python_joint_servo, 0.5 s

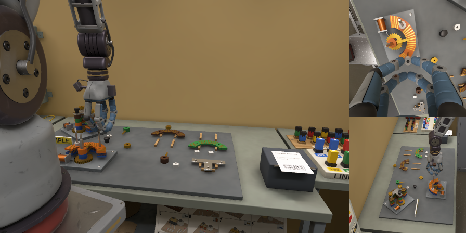R joints -23 31 124 1 25 18, 641 173 125, -1 0 -100, 100 8 -1, 12, tips 18 -13 146, 18 15 146, -18 5 144, -18 -8 144. Torso joints 498. Base. Camera 84 -312 388, 87 38 -31, 40 -92 1
arm.servo_j([-0.400, 0.539, 2.173, 0.009, 0.441, 0.312])
arm.gripper.move(0.012)
arm.move_thumb(0.018, -0.013, 0.146)
arm.move_index(0.018, 0.015, 0.146)
arm.move_middle(-0.018, 0.005, 0.144)
arm.move_ring(-0.018, -0.008, 0.144)
torso.move(0.498)
base.move(0.000, 0.000, 0.000)

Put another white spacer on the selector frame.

arm.servo_j([-0.400, 0.549, 2.173, 0.009, 0.430, 0.312])
arm.gripper.move(0.001)
arm.move_thumb(0.018, -0.006, 0.143)
arm.move_index(0.018, 0.004, 0.143)
arm.move_middle(-0.018, 0.002, 0.142)
arm.move_ring(-0.018, -0.004, 0.142)
